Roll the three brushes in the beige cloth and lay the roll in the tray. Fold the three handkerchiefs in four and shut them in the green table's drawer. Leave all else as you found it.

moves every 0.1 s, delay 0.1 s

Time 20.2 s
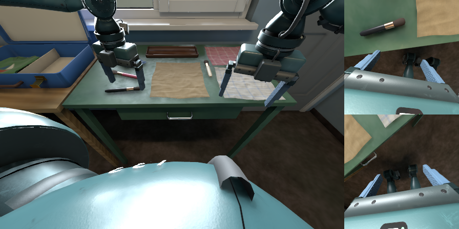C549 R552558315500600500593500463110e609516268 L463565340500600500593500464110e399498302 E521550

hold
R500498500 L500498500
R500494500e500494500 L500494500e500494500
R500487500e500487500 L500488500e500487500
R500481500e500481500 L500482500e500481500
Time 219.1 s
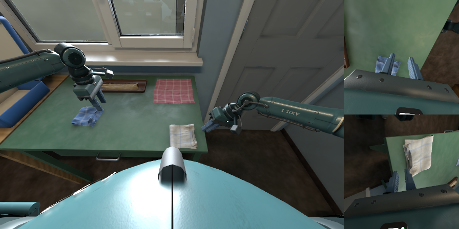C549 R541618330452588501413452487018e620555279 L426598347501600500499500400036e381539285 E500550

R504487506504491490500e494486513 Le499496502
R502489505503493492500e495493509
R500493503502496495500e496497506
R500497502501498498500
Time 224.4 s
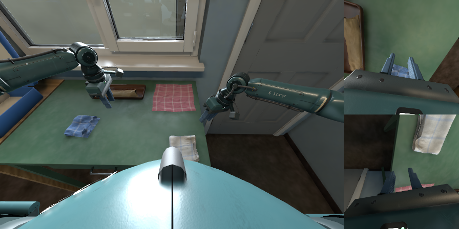C549 R540613341469595501415473455036e610550292 L437600352501600501499501400036e390540294 E500550

R494501522506483495500 L527507515
R494501521506484495500 L526508514501500500500
R495502520506484495500 L526509513
R495502519505483494500 L526510513501500500500e522502515
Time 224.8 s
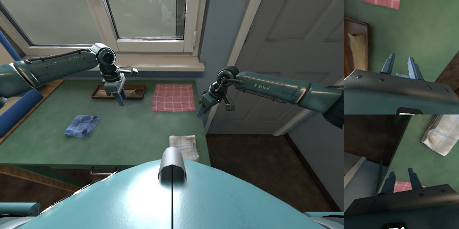C549 R537614350477597502427484433036e603550298 L449603358500600502499502400036e399542302 E500550

R495502518504483494500 L526510512
R494502517504483495500 L525511511501500500500
R495502517504483495500 L525512510501500500500
R495502516504483495500 L524511510
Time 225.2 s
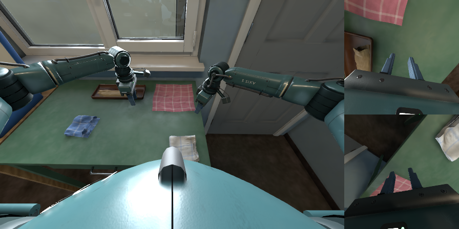C549 R535615358484599503445493417036e595550304 L460608363500600502499502400036e409544307 E500550

R495503515504483494500 L524512510501500500500
R496505514503483494500 L523513509502500500500
R496506514502483495500 L523515508
R496508513502483495500 L522516507
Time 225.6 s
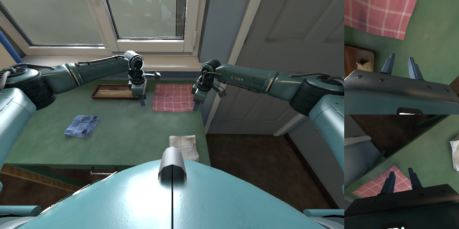C549 R534617364491600504468501405036e586550308 L470613366500600504499504400036e418547311 E500550

R495510512502483495500 L522517507
R496511511502483495500 L520518506501500500500
R496511510502484495500 L519518506
R497508507501488496500 L514514504501500500500
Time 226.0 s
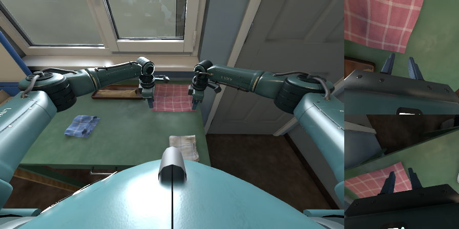C549 R532621369498600504492504400036e578551310 L479620369501600504499504400036e428551313 E500550

R498505504501493498500 L509509502
R500503502501497499500 L504504501
hold
R500500500
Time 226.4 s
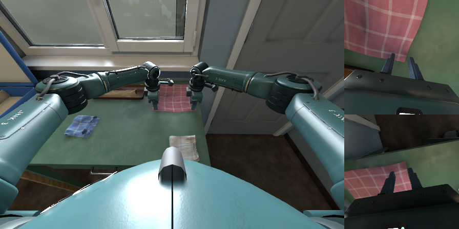C549 R531623371500600506502506400036e576552310 L482624370501600505499505400036e431553313 E500550

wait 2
R500502500 L500501500
R500504500 L500504500e502499501
R499508499 L500508500e502500500
R499510499 L499510501
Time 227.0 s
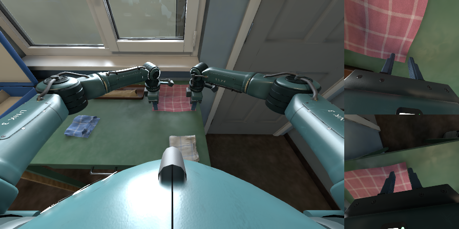C549 R531624371500600506502506400036e576552310 L482625370500600505499505400036e432553313 E500550

R499512499 L499512500
R499511499 L499512500
R499509499 L500510500
R499506500 L500506500
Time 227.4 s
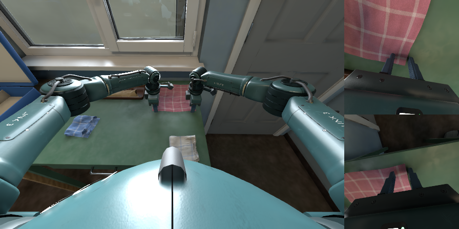C549 R531629370500600505502505400036e575555310 L482630370501600505499505400036e433555313 E500550

hold
hold
R500503502500500500494 L500503502500500501494
R500503503 L500503503
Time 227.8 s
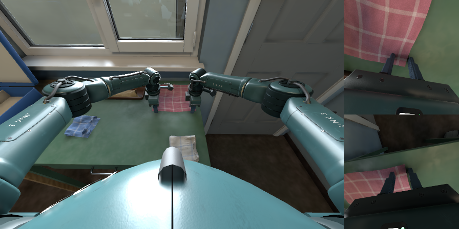C549 R531629371500600505502505400036e574555311 L482630370501600505499505400036e433555313 E500550

R500503505 L500503506501500500494
R500503507501500501494 L499503507501500500494
R500503507 L499503507501500500494
R500503507501500500494 L499503507501500500494
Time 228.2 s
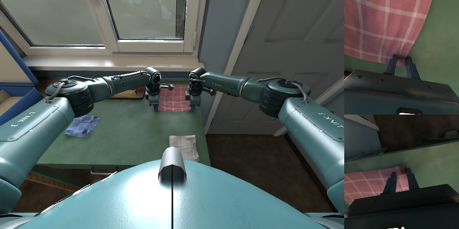C549 R531629372500600505502505400026e573555311 L482630371500600504498504400024e435556313 E500550

L499503505501500500494
R500503504501500500494 L499503504501499500494
L499503503501499500494
R501503502501500500494 L499503502501500500494
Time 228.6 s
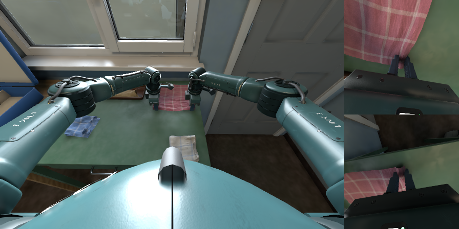C549 R531629373500600505502505400015e572555311 L482630372500600505499505400013e436556313 E500550

hold
R501503500500500500497 L500503500500500500497
hold
R500503500499500500497 L500503500500500500497
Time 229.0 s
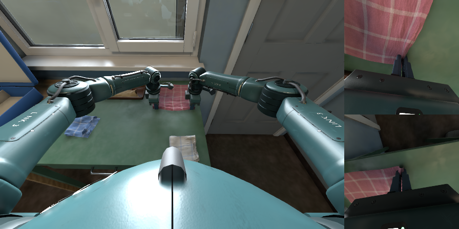C549 R531629373500600506502506400003e572555311 L482630373500600506498506400003e435556313 E500550

hold
hold
R501499498500500500504 L500499498
R501495495501501500500 L500495495
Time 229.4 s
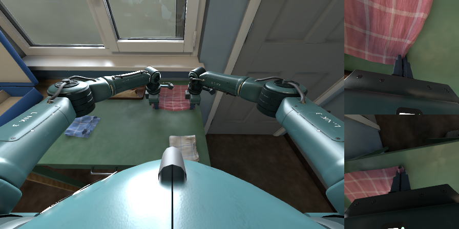C549 R531629373500600505502505400002e572555311 L482630373500600506498506400002e435556313 E500550

R501486491 L500486491501500500504
R500479487502501500500 L500479487
R500477484502501500500 L500476484502500500500
R500478481502501500500 L500478481502500500500
